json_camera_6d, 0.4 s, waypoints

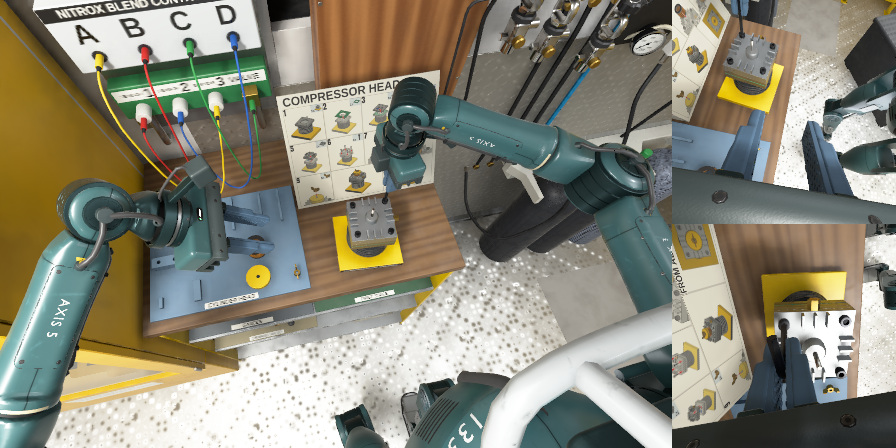R 107 -80 699, -1 43 90, 31 86 -41, 5. L -109 14 522, 69 14 71, 24 88 -40, 34. Base. Camera 807, 0 -42 -91
{"right": {"position": [0.107, -0.080, 0.699], "rotation": [0.951, -0.273, 0.146, 0.310, 0.860, -0.406], "gripper": 0.005}, "left": {"position": [-0.109, 0.014, 0.522], "rotation": [0.688, -0.446, -0.572, 0.237, 0.883, -0.404], "gripper": 0.034}, "base": [0.000, 0.000, 0.000]}

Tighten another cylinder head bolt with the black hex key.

{"right": {"position": [0.105, -0.081, 0.698], "rotation": [0.399, -0.824, 0.403, 0.917, 0.360, -0.172], "gripper": 0.000}, "left": {"position": [-0.109, 0.015, 0.521], "rotation": [0.689, -0.446, -0.572, 0.237, 0.884, -0.404], "gripper": 0.034}, "base": [0.000, 0.000, 0.000]}
